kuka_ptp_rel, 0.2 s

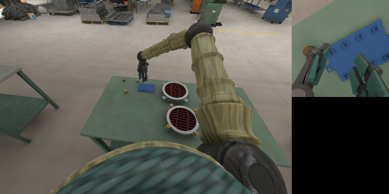R joints 107 32 36 72 -57 -55 -79, 895 -351 91, -1 0 -100, -98 -21 1, 48. Torso joints 782. Base. Camera 121 -33 778, 60 -27 -76, -41 -91 0

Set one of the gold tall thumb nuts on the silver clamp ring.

PTP_REL {A1 -3.07, A2 -3.39, A3 2.48, A4 -7.30, A5 1.98, A6 -2.74, A7 -7.18}
